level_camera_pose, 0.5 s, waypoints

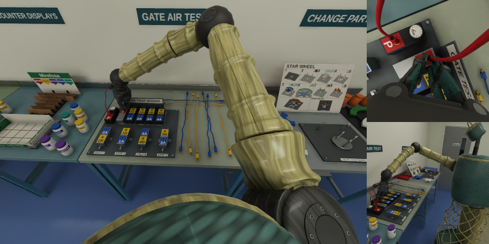R -361 584 692, -24 95 21, 67 0 74, 15. Base. Head -30 46. Camera 671, 0 72 69, 100 0 0
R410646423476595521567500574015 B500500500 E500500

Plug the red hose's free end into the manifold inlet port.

R410648423477595522567499574000 E501500
